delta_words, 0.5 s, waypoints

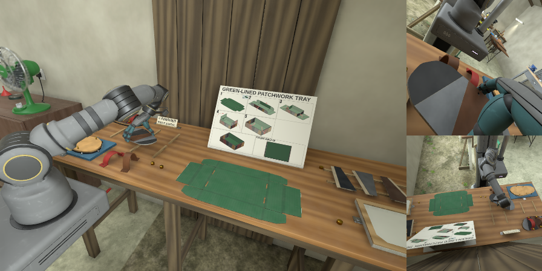R -268 426 801, -2 100 -4, -83 -4 -56, 81, tips 13 -19 98, 17 95 101, 3 97 101. Base. Camera 486, 1 45 89, 100 -3 0

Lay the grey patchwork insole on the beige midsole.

R left 85 up 1 away 8 tipnear 3 cw 44 tipright 2t498509503i500491503m500494501 B500500500
